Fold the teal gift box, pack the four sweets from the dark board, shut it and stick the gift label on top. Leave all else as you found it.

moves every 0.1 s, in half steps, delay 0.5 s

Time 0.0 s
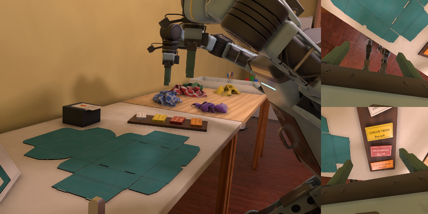C512 R510545572500600501509499600110e573500617 L522523468499600500508500600110e543487397

hold
B500501499
B501505497
B503510494
B504516491
B505521488
B507525486
B508528484
B508531482
B509533480
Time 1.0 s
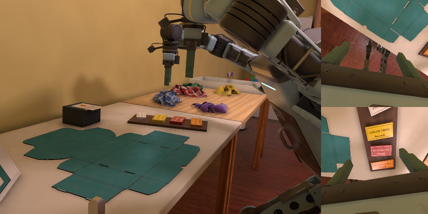C512 R511545572500600500510500600110e573500616 L522523468499600500509500600110e542487396

B510535479
B510536478
B510537478
B510536478
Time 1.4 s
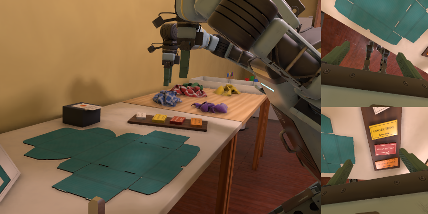C512 R511545567500600501513500599110e574500608 L518523463499600500512500599110e534487390

B509535479
B509533480
B508531482
B507528484
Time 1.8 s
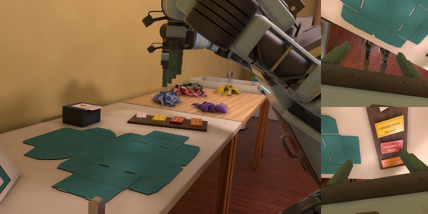C512 R510545560500600501520499598110e577500597 L510523455499600500519500598110e523487382

B506524486
B505519489
B504514491
B503510494
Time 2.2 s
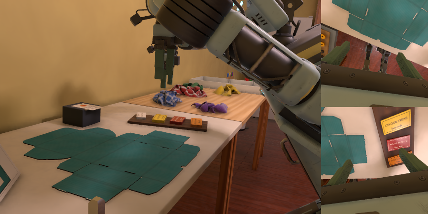C512 R509545553500600501526499597110e578500586 L503523448499600500526500597110e511487375

hold
hold
hold
hold
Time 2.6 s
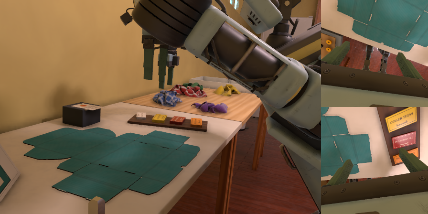C512 R508545548500600501530499595110e579500578 L497523443499600501530500596110e502487370

hold
R476534485500502500460 L466532494500504500460
R451568475500502500460 L434562492500506500460
R439586470500502500460 L417578490500508498460
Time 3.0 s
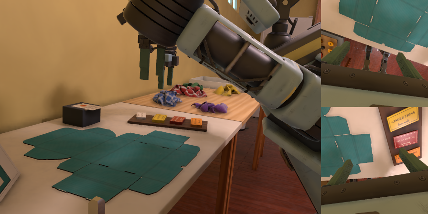C512 R508545546500600501531499595110e578500576 L496523442499600501531500595110e500487369

R439582470500502500460e444526475 L419576489500508500460
R443580469500502500460e441528469 L423574488500508500460
R443580469500502500460e444528466 L423572488500508502460
R443584469500502502460 L421574489500508502460
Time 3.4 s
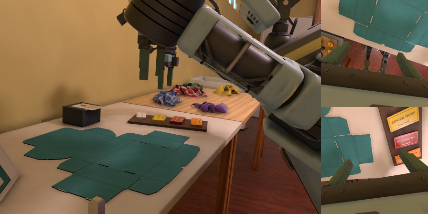C512 R506547546500600500532500595105e577501576 L494525442499600501532500595108e499489369

R446576472500502502467 L421574489500508500465e488538509
R467548481 L421574491500508500500e489532515
R488516495 L421574491500508502500
L423574490500508502500
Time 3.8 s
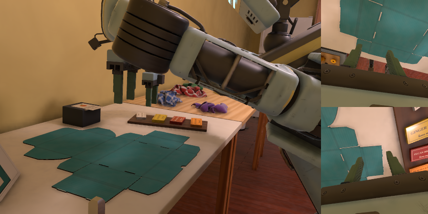C512 R494565539501600500533500594047e564507570 L476541440500600500537500593050e495500367

L423572490500508502500
L421574491500508502500
L426568493500508500500
L454542497
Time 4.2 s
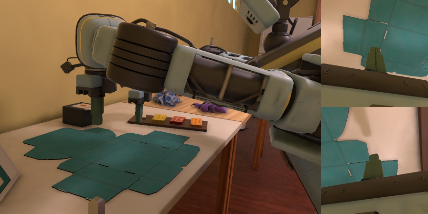C512 R483580533501600500534499594000e554514563 L459558438501600500543500590000e492508369

L485514499500502502500
hold
hold
hold
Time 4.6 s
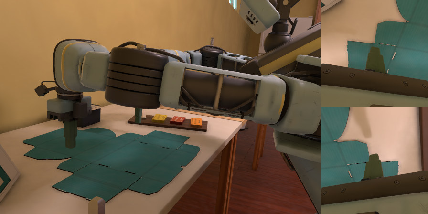C512 R483580533500600500534500594000e554514563 L444572435500600500548500588000e490517376

hold
L499498502
hold
hold
